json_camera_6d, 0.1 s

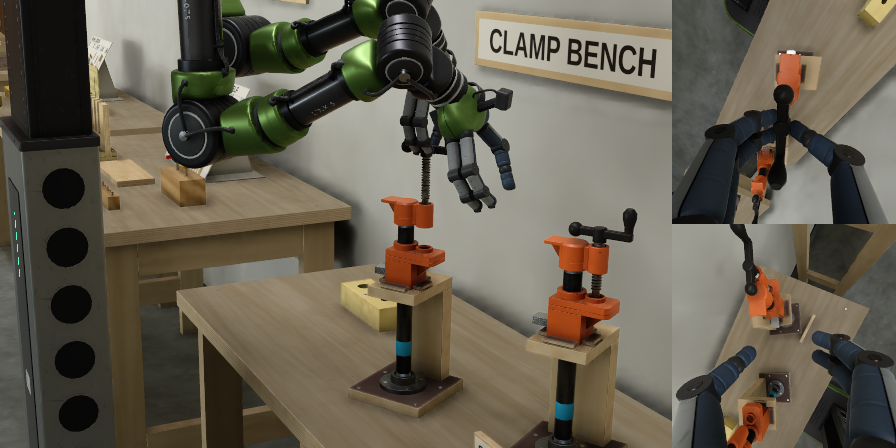R 219 -48 1423, 41 91 13, -56 36 -75, 61, tips 0 -40 146, 12 38 147, -12 38 147. L 145 -124 1622, -2 98 18, 62 -13 78, 9, tips 0 13 144, 12 -13 146, -12 -13 146. Base. Camera 736, 0 -97 -26
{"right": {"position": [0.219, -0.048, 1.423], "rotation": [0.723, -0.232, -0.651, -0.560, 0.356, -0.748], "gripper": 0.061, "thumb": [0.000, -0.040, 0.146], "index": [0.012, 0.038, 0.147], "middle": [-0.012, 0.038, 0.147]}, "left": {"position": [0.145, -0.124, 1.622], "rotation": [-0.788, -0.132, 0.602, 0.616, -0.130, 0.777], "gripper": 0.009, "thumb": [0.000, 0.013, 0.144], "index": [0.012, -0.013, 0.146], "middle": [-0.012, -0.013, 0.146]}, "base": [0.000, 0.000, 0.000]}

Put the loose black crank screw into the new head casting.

{"right": {"position": [0.219, -0.048, 1.423], "rotation": [0.723, -0.233, -0.651, -0.559, 0.356, -0.749], "gripper": 0.061, "thumb": [0.000, -0.040, 0.146], "index": [0.012, 0.039, 0.147], "middle": [-0.012, 0.039, 0.147]}, "left": {"position": [0.145, -0.121, 1.623], "rotation": [-0.788, -0.131, 0.602, 0.616, -0.130, 0.777], "gripper": 0.000, "thumb": [0.000, -0.015, 0.129], "index": [0.012, 0.012, 0.132], "middle": [-0.012, 0.011, 0.134]}, "base": [0.000, 0.000, 0.000]}
